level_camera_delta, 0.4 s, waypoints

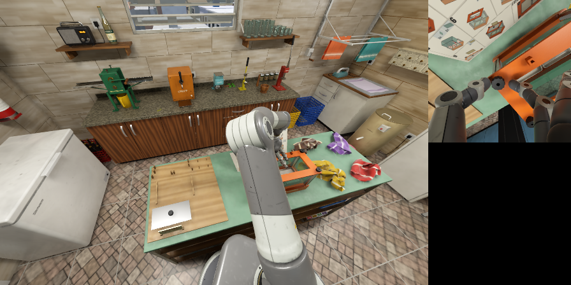R 317 696 553, 2 100 -1, 90 -2 -43, 35, tips 0 -30 176, 30 119 162, 0 28 178, -30 122 160. Base. Camera 935, 0 72 70, 100 0 0

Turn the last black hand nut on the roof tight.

R500500501500398500500t500500500i500505496m500500500r500504497 B500500500
